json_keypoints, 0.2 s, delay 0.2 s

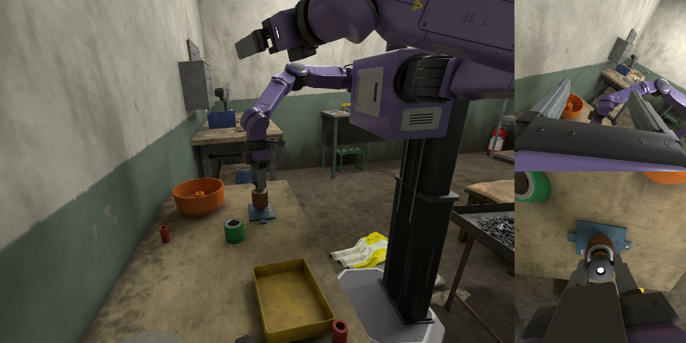R 517 83 919, 0 0 -100, 43 -90 0, 42. L 480 341 1316, 53 -84 -7, -82 -53 23, 94. Camera 494 865 1246, 3 -94 -34, -100 -1 -7
{"right": {"points": [516.9, 83.6, 1038.5, 503.5, 111.5, 918.4, 530.4, 55.1, 918.6]}, "left": {"points": [416.2, 442.0, 1324.6, 433.4, 310.3, 1329.1, 526.4, 371.0, 1303.2]}}

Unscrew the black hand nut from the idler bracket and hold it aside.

{"right": {"points": [516.4, 83.2, 1042.4, 506.2, 117.6, 922.3, 526.6, 48.0, 922.5]}, "left": {"points": [414.9, 441.5, 1325.1, 432.1, 309.9, 1329.5, 525.1, 370.5, 1303.8]}}
